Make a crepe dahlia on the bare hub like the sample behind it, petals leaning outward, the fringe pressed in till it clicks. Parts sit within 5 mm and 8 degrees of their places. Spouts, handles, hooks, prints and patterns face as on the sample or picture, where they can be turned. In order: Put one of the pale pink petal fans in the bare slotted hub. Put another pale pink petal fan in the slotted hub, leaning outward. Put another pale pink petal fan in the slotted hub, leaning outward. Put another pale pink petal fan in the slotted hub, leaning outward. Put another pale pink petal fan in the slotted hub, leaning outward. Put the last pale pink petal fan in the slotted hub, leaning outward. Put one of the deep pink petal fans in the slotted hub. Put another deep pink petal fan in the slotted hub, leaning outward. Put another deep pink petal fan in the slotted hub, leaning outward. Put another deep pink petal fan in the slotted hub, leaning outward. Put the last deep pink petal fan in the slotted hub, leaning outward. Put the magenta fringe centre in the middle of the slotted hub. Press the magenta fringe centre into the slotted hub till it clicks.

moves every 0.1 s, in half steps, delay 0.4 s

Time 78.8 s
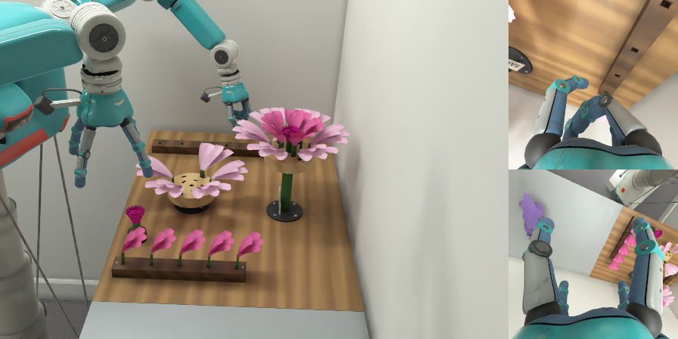C532 R446632461499600500543500590126t500427623i572500623m500572623r428500623e380592434 L504712656525596490409527532000t500477579i519500623m500506596r481500623e435615670

L536540513500486500500
L523532506
L514522502
L507512501
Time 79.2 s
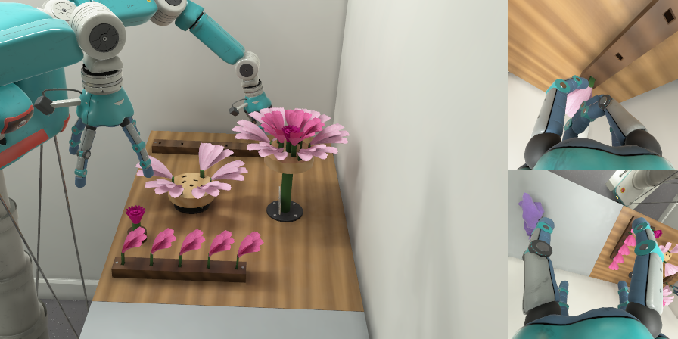C532 R446632461499600500543500590126t500427623i572500623m500572623r428500623e380592435 L519723665527596499404527502000t500477579i519500623m500506596r481500623e445630661

L502504499
hold
L498498501
hold
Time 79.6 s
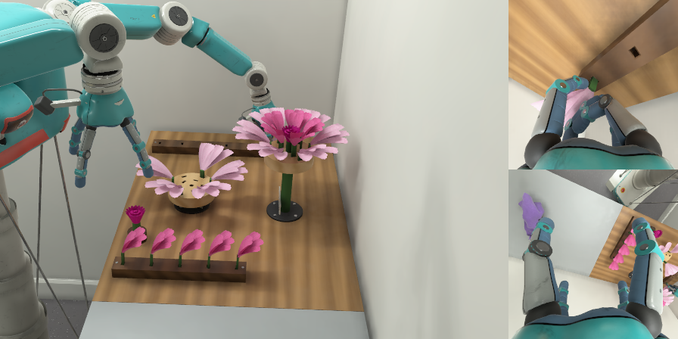C532 R446632461499600500543500590126t500427623i572500623m500572623r428500623e380592435 L523729666527596500404527501000t500477579i519500623m500506596r481500623e448638656

hold
L500502500
L503506501
L503508501501500497500
L503506501
